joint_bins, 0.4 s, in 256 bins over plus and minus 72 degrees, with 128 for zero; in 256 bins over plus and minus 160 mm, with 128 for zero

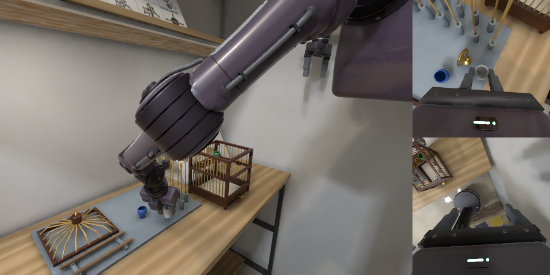R joints -17 139 23 111 -68 42 138, 439 -312 528, 0 0 -100, 0 -100 0, 110. L joints 12 47 -32 66 -46 -7 22, 474 339 51, 31 -34 -89, -73 -68 1, 33. Torso joints 944. Base. Camera -112 544 487, 83 -50 -27, -51 -86 4

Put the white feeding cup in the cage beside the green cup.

128 128 128 128 128 128 128 255 123 138 135 148 120 124 141 63 128 128 128 128
